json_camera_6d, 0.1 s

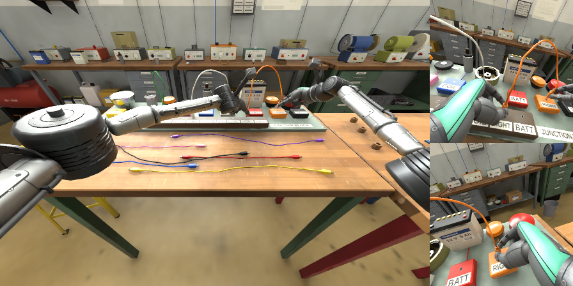R 307 -185 661, -65 31 70, 50 -52 69, 1, tips 13 34 125, 16 57 126, 6 45 64, -10 42 57, -22 41 52. L 131 -135 602, 68 32 66, 38 62 -69, 1, tips 15 -36 125, 16 -58 125, 6 -44 64, -10 -42 57, -22 -41 52. Base. Head 0 27. Camera 1221, 0 -77 -64
{"right": {"position": [0.307, -0.185, 0.661], "rotation": [-0.573, -0.799, -0.183, 0.499, -0.518, 0.695], "gripper": 0.001, "thumb": [0.013, 0.034, 0.125], "index": [0.016, 0.057, 0.126], "middle": [0.006, 0.045, 0.064], "ring": [-0.010, 0.042, 0.057], "little": [-0.022, 0.041, 0.052]}, "left": {"position": [0.131, -0.135, 0.602], "rotation": [0.631, -0.716, -0.297, 0.378, 0.619, -0.689], "gripper": 0.001, "thumb": [0.015, -0.036, 0.125], "index": [0.016, -0.058, 0.125], "middle": [0.006, -0.044, 0.064], "ring": [-0.010, -0.042, 0.057], "little": [-0.022, -0.041, 0.052]}, "base": [0.000, 0.000, 0.000], "head": [0.001, 0.471]}

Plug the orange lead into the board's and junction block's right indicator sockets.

{"right": {"position": [0.308, -0.185, 0.661], "rotation": [-0.574, -0.798, -0.183, 0.500, -0.519, 0.694], "gripper": 0.000, "thumb": [0.015, 0.041, 0.123], "index": [0.017, 0.050, 0.124], "middle": [0.006, 0.044, 0.066], "ring": [-0.010, 0.041, 0.060], "little": [-0.021, 0.040, 0.054]}, "left": {"position": [0.131, -0.135, 0.602], "rotation": [0.631, -0.716, -0.297, 0.378, 0.619, -0.689], "gripper": 0.000, "thumb": [0.016, -0.040, 0.123], "index": [0.017, -0.054, 0.124], "middle": [0.006, -0.044, 0.067], "ring": [-0.010, -0.042, 0.058], "little": [-0.021, -0.040, 0.054]}, "base": [0.000, 0.000, 0.000], "head": [0.000, 0.471]}
